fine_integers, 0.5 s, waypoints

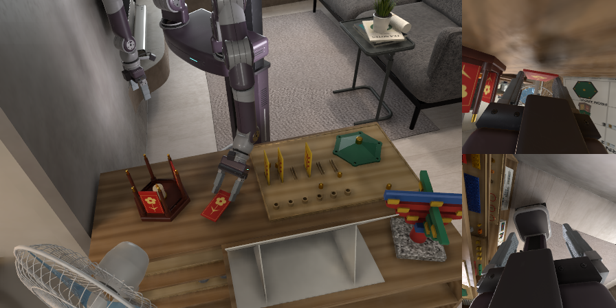R 329 -117 170, 0 -1 -100, 0 -100 1, 94. L 370 480 54, 74 23 -63, -29 96 0, 60. Base. Camera 769 1152 996, -40 -60 -70, -77 63 -10
32899,-11715,17006,31356,8,31,9400,37028,48012,5367,-3351,22305,1562,5979,0,0,0

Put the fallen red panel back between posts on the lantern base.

32886,-11695,17001,31359,8,19,9400,27806,58695,14565,-813,27555,-35,4983,-1,-5,1
